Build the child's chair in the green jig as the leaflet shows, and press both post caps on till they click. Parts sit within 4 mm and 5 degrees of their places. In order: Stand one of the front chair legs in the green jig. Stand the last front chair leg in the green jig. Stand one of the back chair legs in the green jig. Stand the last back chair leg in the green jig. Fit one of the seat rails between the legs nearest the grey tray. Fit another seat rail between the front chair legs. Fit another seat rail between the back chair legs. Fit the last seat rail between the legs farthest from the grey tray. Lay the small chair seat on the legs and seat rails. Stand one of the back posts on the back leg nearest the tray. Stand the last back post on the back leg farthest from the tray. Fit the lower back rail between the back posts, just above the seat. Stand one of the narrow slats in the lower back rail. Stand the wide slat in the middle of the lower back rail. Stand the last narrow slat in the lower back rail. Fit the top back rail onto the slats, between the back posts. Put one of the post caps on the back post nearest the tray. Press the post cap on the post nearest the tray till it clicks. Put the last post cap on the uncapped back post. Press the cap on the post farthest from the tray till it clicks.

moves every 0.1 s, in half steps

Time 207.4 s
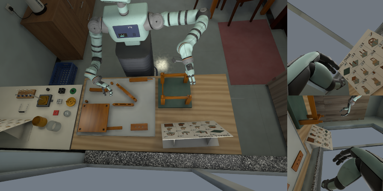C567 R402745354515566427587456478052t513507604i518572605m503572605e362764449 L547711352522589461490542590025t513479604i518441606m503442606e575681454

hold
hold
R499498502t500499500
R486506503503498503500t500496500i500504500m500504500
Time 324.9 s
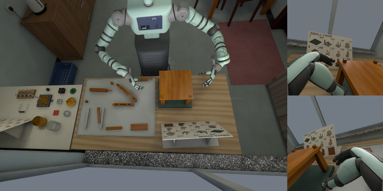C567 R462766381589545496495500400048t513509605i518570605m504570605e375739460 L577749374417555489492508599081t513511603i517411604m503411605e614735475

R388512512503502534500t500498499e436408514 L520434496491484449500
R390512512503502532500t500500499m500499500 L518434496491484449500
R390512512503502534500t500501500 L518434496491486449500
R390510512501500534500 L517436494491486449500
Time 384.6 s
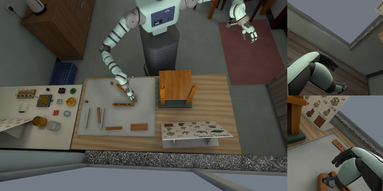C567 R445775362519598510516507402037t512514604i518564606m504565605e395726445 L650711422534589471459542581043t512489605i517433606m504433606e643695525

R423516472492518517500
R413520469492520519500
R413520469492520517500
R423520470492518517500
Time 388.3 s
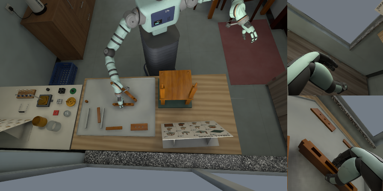C567 R417800351499600500493500400019t513522604i518552606m504554605e402735444 L650711422534589471459542581043t512489605i517433606m504433606e643695525

Rt500499500i500498499m500495500
Rm500495500
Rt500504499i500494498m500499499
Rt501511498i500492498m500499499
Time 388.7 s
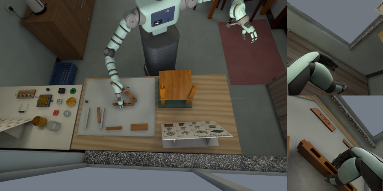C567 R417800351499600500493500400017t513520605i518550605m504550606e402735444 L650711422534589471459542581043t512489605i517433606m504433606e643695525

Rt501516496i500490497m500498498
Rt501516496i499490497
hold
Rm500497499
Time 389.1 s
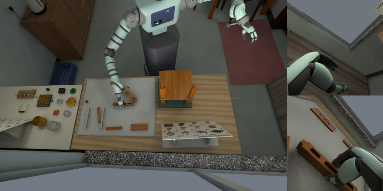C567 R417800351499600500493500400015t512522605i518550606m504551605e402735444 L650711422534589471459542581043t512489605i517433606m504433606e643695525

hold
hold
R500480502
R500460502
R500436500
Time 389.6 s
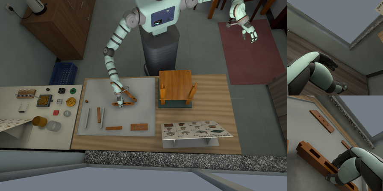C567 R417796351499600500493500400015t512522604i517550606m504551605e400734444 L650711422534589471459542581043t512489605i517433606m504433606e643695525

R504416499
R524406489
R543404475
R559410463
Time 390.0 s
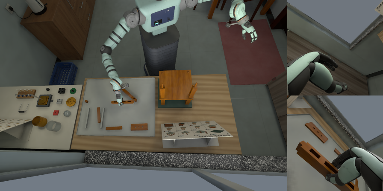C567 R422777348499600500492500400015t512522604i517550606m504551605e398726441 L650711422534589471459542581043t512489605i517433606m504433606e643695525

R570420458
R576424459
R579426462498498498500
R581428464
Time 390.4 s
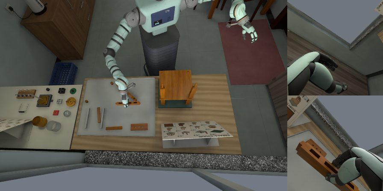C567 R439761339500600500493500400015t512522604i517550606m504551605e408722429 L650711421534589471459542581043t512489605i517433606m504433606e643695525

R581428468
R582426472t503514496m500496498
R584426476
R585428480
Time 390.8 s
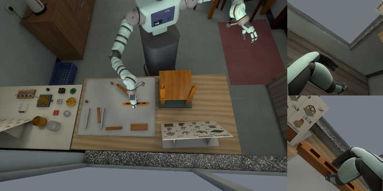C567 R457745332500600500493500400015t513523604i517550606m503551605e422717418 L650711422534589471459542581043t512489605i517433606m504433606e643695525

R587426485
R588424491
R585426497
R587426499
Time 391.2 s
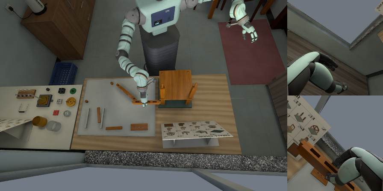C567 R477729329500600500493500400015t513523604i517550606m503551605e438708411 L650711422534589471459542581043t512489605i517433606m504433606e643694525

R588428503500498500500
R588428509
R585428513
R584428521498500500500
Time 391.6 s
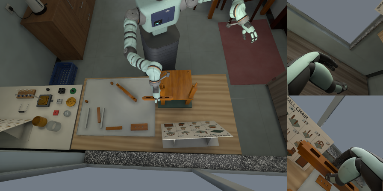C567 R497714330500600500494500400015t513523604i517550606m503551605e455697408 L650711422534589471459542581043t512489605i517433606m504433606e643694525

R585430529
R584432537
R579436544
R574442552
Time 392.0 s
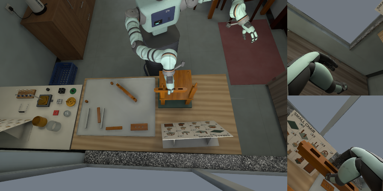C567 R514701336500600500494500400015t513523604i517550606m503551605e470687410 L651711422534589471459542581043t512489605i517433606m504433606e643694525

R568450555500498498500
R550474549
R534500536e514502504
R516518520
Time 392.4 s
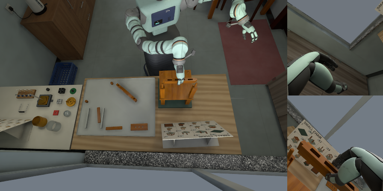C567 R529694347500600499495499400015t513523604i517550606m503551605e477685412 L651711422534589471459542581043t512489605i517433606m504433606e643694525

R501522508
R496514503
hold
hold
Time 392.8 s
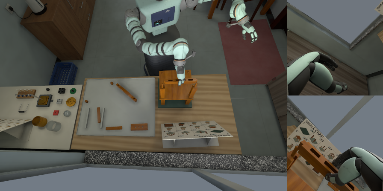C567 R529698347501600500495500400015t513523604i517550606m503551605e476687411 L650711422534589471459542581043t512489605i517433606m504433606e643694525

hold
Rt501514496i500489496m500497499
hold
R492498503
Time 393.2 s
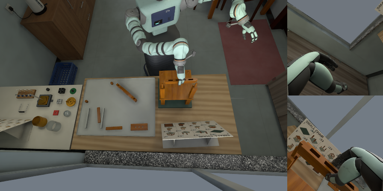C567 R529698348501600500495500400015t513523604i518550606m503551605e476687411 L651711422534589471459542581043t512489605i517433606m504433606e643694525

hold
hold
hold
hold
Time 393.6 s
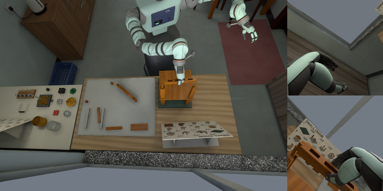C567 R529698348501600500495500400015t512523604i518550606m503551605e475688411 L650711422534589471459542581043t512489605i517433606m504433606e643694525

R496498501498504500500
R496502500496508498500
R496512500496508498500
R494524501496506498500
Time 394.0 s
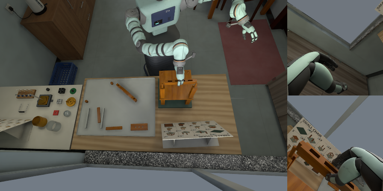C567 R529700347502600497490497401015t512523604i518550606m503551605e475689411 L651711422534589471459542581043t512489605i517433606m504433606e643694525

R496532501
R496536501500502500500
R498534504
R498528504
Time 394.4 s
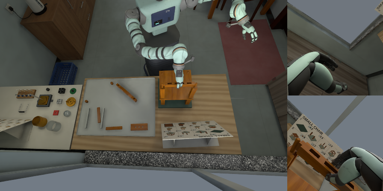C567 R529708347502600497488497401015t512523604i518550606m503551605e473695410 L650711422534589471459542581043t512489605i517433606m504433606e643694525

R496520503
R496514503
hold
R498500502
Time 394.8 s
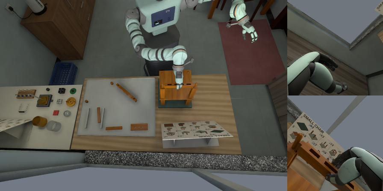C567 R529711347502600497488497401015t512523604i518550606m503551605e472697410 L650711422534589471459542581043t512489605i517433606m504433606e643694525

hold
hold
R496496503
R496494503500500504500
R496492503499500508500
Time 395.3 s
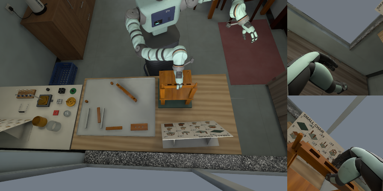C567 R529711347500600497489497401015t512523604i518550606m503551605e473697410 L651711422534589471459542581043t512489605i517433606m504433606e643694525

R498490502499500508500
R498492502501500506500
R498498504
R498504504
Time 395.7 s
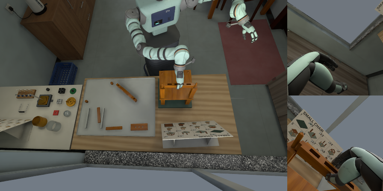C567 R529711347496600497489497401015t512523604i518550606m503551605e475696410 L651711422534589471459542581043t512489605i517433606m504433606e643694525

R496506501
R496506501
R498504504t503514496
R500502504
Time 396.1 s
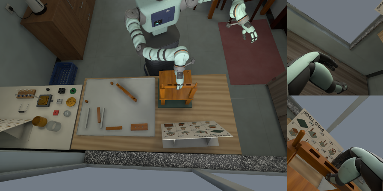C567 R529713347496600497489497401015t512523604i518550606m503551605e474697410 L650711422534589471459542581043t512489605i517433606m504433606e643694525

R502500502
R502498502
R498498504499500496500
R496500503499500494500
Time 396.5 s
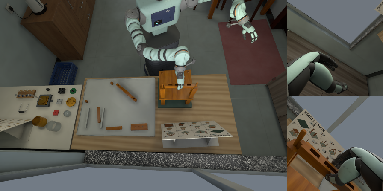C567 R529713347497600497489496401015t513522604i519550606m503551605e474697410 L651711422534589471459542581043t512489605i517433606m504433606e643694525

R494502501499500494500
R494502501499500494500
R496502503501500494500
R496504503500500496500
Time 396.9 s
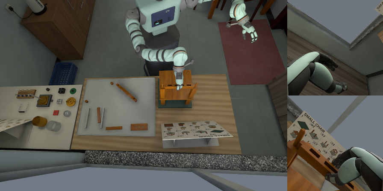C567 R529714347501600496489497401015t513522604i519550606m503551605e472699410 L650711422534589471459542581043t512489605i517433606m504433606e643694525

R494504503
R492502503
R494500501
hold
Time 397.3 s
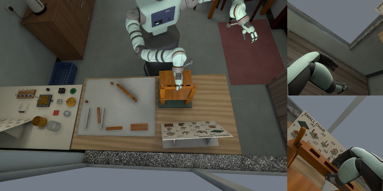C567 R528716347502600496489496401015t513522604i519550606m503551605e471700410 L651711422534589471459542581043t512489605i517433606m504433606e643694525

hold
R498512504
R498526504
R496532501
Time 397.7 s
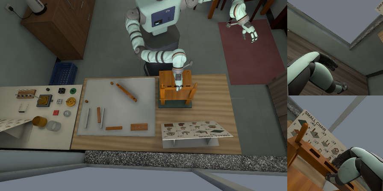C567 R529719347502600496489497401015t513522604i519550606m503551605e471702410 L651711422534589471459542581043t512489605i517433606m504433606e643694525

R496534501
R498536504
R498536504
R496536501
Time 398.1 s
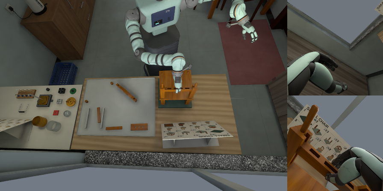C567 R529727347502600496489496401015t513522604i519550606m503551605e469708410 L651711422534589471459542581043t512489605i517433606m504433606e643694525

R496536501
R498534502
R498536504
R498536504e494512501
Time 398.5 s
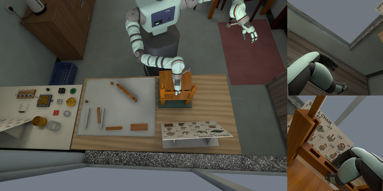C567 R529735347502600496489497401015t513522604i519550606m503551605e468712411 L651711422534589471459542581043t512489605i517433606m504433606e643694525

R496536501e496510501
R496534501
R498532502
R498528502
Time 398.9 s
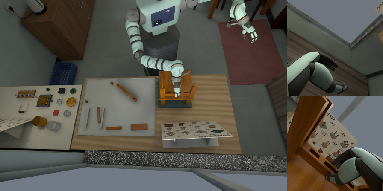C567 R529745347502600496489497401015t513522604i519549606m503551605e467715412 L651711422534589471459542581043t512489605i517433606m504433606e643694525

R498522504500498500500
R496516503
R496510501i498489496m501496498
R498504502
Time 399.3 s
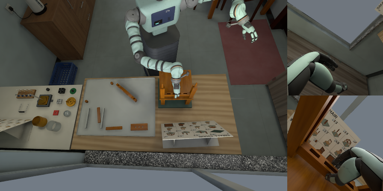C567 R528749347502600496490497401015t513522604i518549606m503551605e467717412 L651711422534589471459542581043t512489605i517433606m504433606e643694525

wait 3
Rt501507498i500495498m500498499
Rt501500500i501500500m500500501
Rt500499500i500501500m500501500
Rt500499500i500502500m500502500
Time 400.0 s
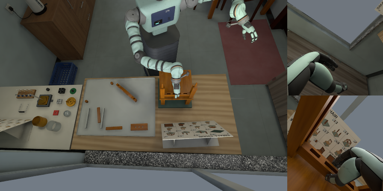C567 R529749347502600496490497401017t513521604i518551606m504552606e467717412 L651711422534589471459542581043t512489605i517433606m504433606e643694525

Rt500498500i499502500m500502500
Rt500497500i499503500m500503500
Rt500492500i500511499m500509500
Rt500493500i500511499m500509500
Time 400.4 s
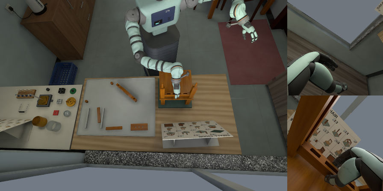C567 R529750347502600496490497401025t513518604i517555606m504556605e467718412 L651711422534589471459542581043t512489605i517433606m504433606e643694525

Rt500497500i501509499
Ri501504500m499503500
Rt500502500i501501500
hold
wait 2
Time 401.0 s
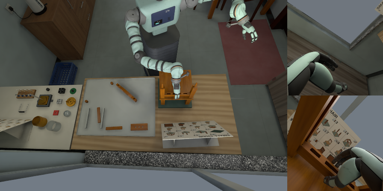C567 R529750347502600496489497401035t513516604i518563605m503563605e467718412 L651711422534589471459542581043t512489605i517433606m504433606e643694525

R496488501
R496472503
R498464504
R498464504
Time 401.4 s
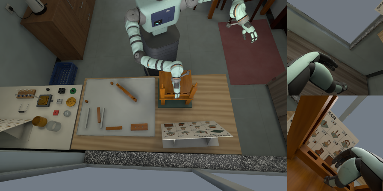C567 R529745347502600496489497401034t513516604i518563605m503563605e467716412 L651711422534589471459542581043t512489605i517433606m504433606e643694525

R496474503
R496488501
hold
R498496502
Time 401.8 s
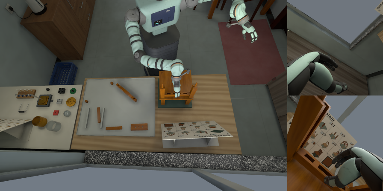C567 R528742347502600496489497401034t513516604i518563605m503563605e467715411 L651711422534589471459542581043t512489605i517433606m504433606e643694525

hold
hold
R498480504t500497500i500502500m500503500
R496460501t500495500i500504500m500505500
R493438495500502498500
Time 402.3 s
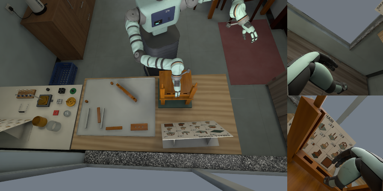C567 R528740347502600496489497401036t513515604i518564605m503564605e468713411 L651711422534589471459542581043t512489605i517433606m504433606e643694525

R486424484502506498500
R469426458504514499500
R452438435504522497500
R430458429505528495500
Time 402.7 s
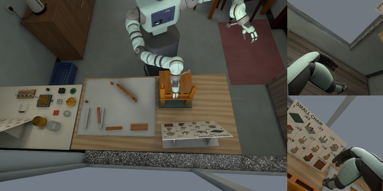C567 R522723338504600500479500402043t512511604i518567605m503568605e472701410 L651711422534589471459542581043t512489605i517433606m504433606e643694525

R414480433504534497500
R402500447504536497500
R394518465502536498500
R391534482502534500500
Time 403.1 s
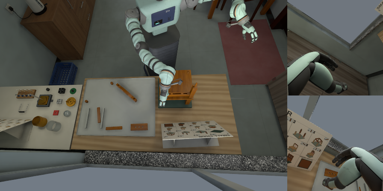C567 R503723326507600503455505411044t512511604i518567605m503568605e473693410 L651711422534589471459542581043t512489605i517433606m504433606e643694525

R395546499502532500500
R402554514500530500500e418556492
R404558524500528502500e413560499
R409562535501524504500e418562508
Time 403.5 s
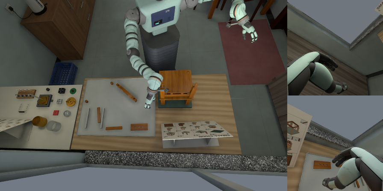C567 R481735327507600501435506424044t512511604i518567605m503568605e455705408 L650711422534589471459542581043t512489605i517433606m504433606e643694525

R416564540502522502500
R422566547500520502500
R425570551500520504500
R429572554501518504500
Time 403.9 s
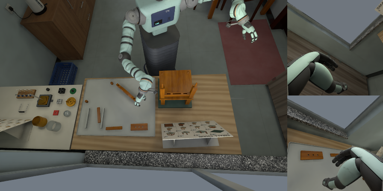C567 R463750337504600500424503435044t512511604i518567605m503568605e437719414 L650711422534589471459542581043t512489605i517433606m504433606e643694525

R433572554501516504500
R438570557500514504500
R445566556500512502500
R454556547500510502500
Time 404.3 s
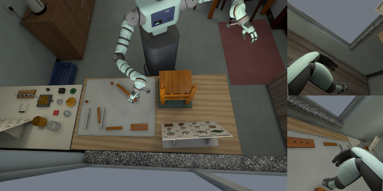C567 R449766349502600498417501444044t512511604i518567605m503568605e423729423 L650711422534589471459542581043t512489605i517433606m504433606e643694525

R463546538502508502500e468516526
R474534529502506502500e478508517
R481520520
R491508511500502500500
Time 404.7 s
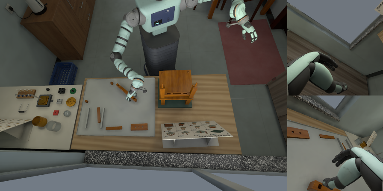C567 R443774355500600498415499448044t512511604i518567605m503568605e417732428 L650711422534589471459542581043t512489605i517433606m504433606e643695525

R498500504
hold
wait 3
R502496502
hold
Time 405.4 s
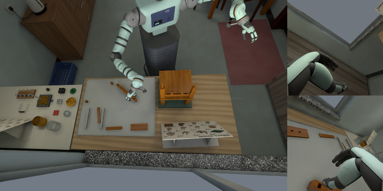C567 R443775355500600498415499448044t512511604i518567605m503568605e417732428 L650711422534589471459542581043t512489605i517433606m504433606e643695525

hold
R500498500
hold
hold
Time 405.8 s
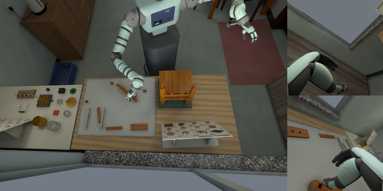C567 R443775355500600498415499448044t512511604i518567605m503568605e417732428 L650711422534589471459542581043t512489605i517433606m504433606e643695525

B500493500
B500480501
B500466501
B501455501
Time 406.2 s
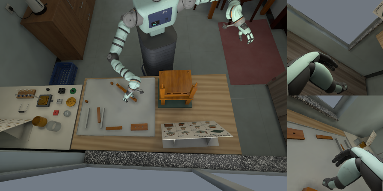C567 R434774352500600498415499448044t512511604i518567605m503568605e409732425 L642712419534590471458542581043t512489605i517433606m504433606e635695523

B501447501
B500442501
B500442501
B501445501
